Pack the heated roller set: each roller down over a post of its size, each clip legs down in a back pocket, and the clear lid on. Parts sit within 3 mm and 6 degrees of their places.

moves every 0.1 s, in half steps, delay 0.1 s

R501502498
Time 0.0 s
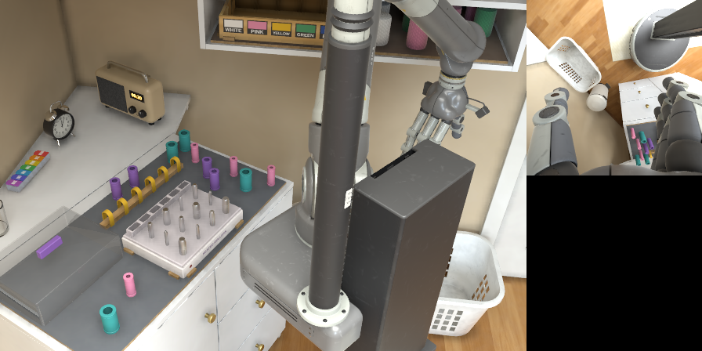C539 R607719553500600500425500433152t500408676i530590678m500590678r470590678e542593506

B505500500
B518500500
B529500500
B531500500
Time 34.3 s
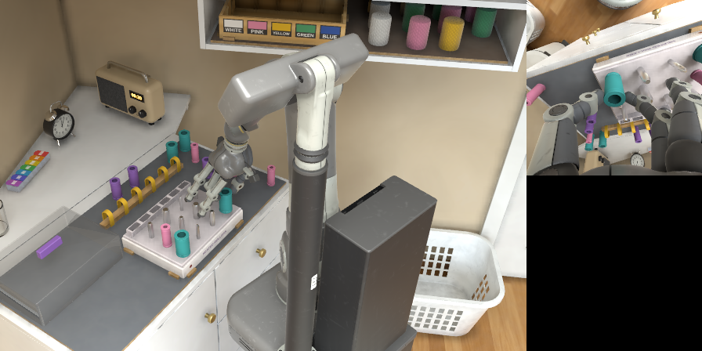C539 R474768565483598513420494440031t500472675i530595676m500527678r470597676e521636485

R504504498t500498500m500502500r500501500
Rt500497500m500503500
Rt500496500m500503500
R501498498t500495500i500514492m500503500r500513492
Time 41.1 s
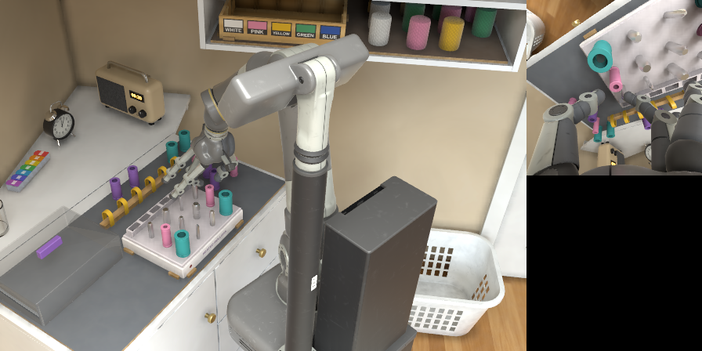C539 R462761578485598516411494454033t500471676i530620661m500527678r470620661e516639494

R489512604m500504500r500504496
R489528612i500502498r500501499
R492534611r500503497
R492538601r500503497
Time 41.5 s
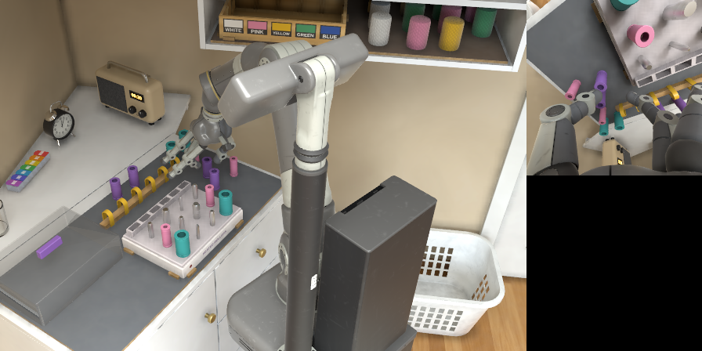C539 R460765600486598515411494454040t500467676i530624658m500531678r470621661e513644509

R491538588r500505496
R494534565
R496528542r500505496
R498514519r500504497
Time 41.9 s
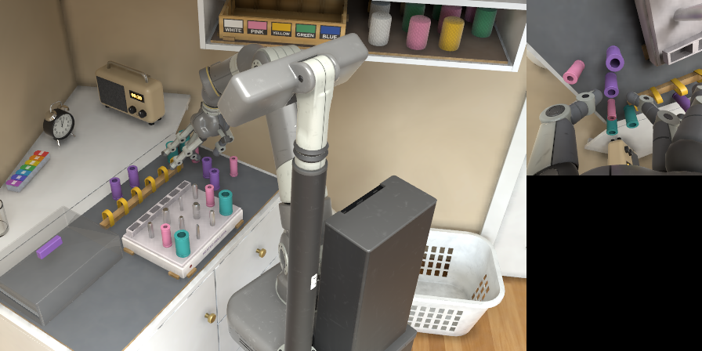C539 R458773618486598515411494455040t500467676i530625657m500531678r470623658e509657528

R499504504r500502498
hold
hold
hold
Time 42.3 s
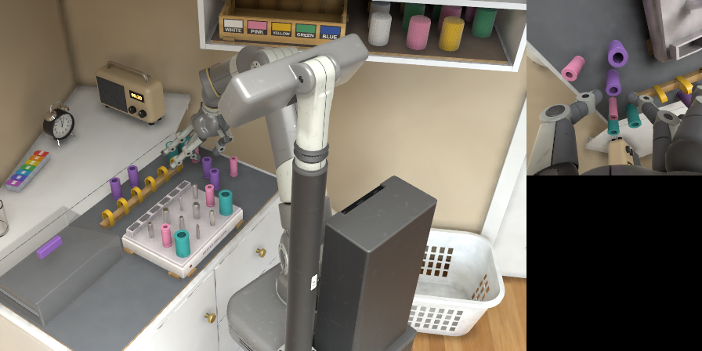C539 R458774619485598516411494454040t500467676i530625657m500531678r470623658e509657529

R501508498
R500518500t500504500m500496500r500502498
R500526500t500507500m500494500
R501528498t500503500i500498502m500495499r500501499
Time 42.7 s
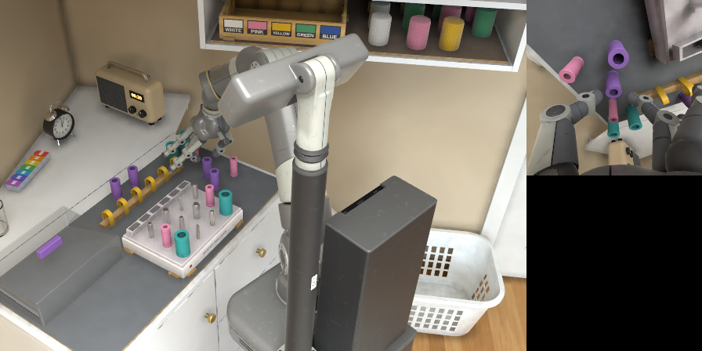C539 R457777619485598516411494454035t500470676i530625657m500528678r470622659e508658530

R502524497t500502500i500500501m500497500r500502498
R501516498t500504500m500495500
R501508498r500503497
R501500498t500504500m500496500
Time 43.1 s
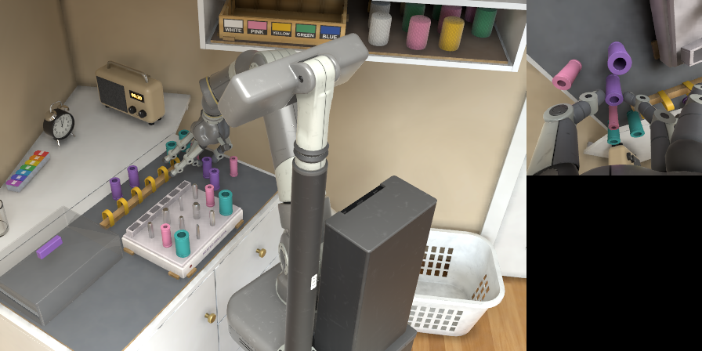C539 R457781619485598516411494454028t500473676i530624657m500524678r470621660e508660532

R502486497t500502499m500496498r500503497
R501468496t500505498i500498502m500489496r500499500
R499446482t500509497i500494505m500484494r500496504
R496432465t500510497i500491508r500493505
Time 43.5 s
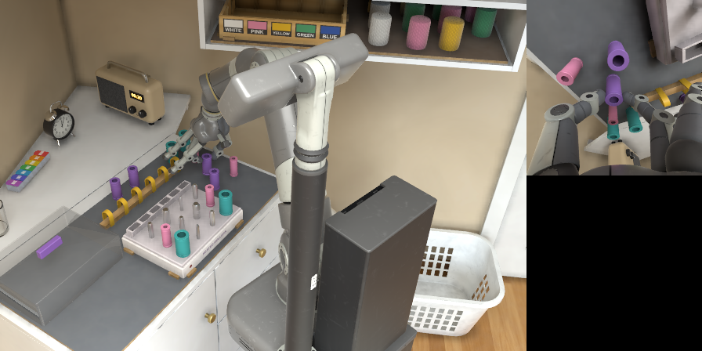C539 R457774618485598516411494454025t500474675i530620661m500522677r470617664e509656528

R493424440i500491507m500485495r500494505
R491426418t500510497i500493505r500492505
R487434403i500494504r500492505
R488446396i500494504r500493504
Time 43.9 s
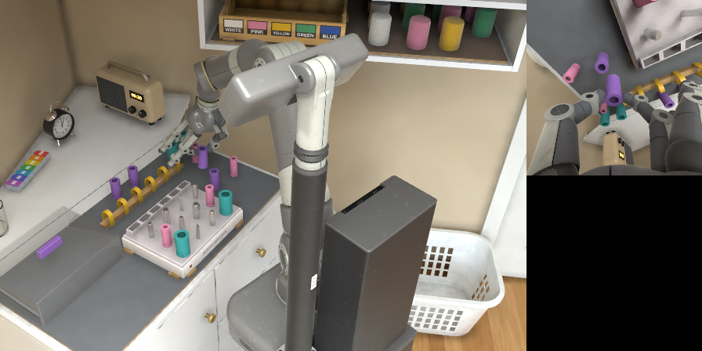C539 R455760604485597517411494454024t500474676i530611668m500522677r470609669e511648516

R488462396i500494503r500492504
R489478404i500495503r500493504
R491500428i500496502r500493504
R495516454i500495503r500494503
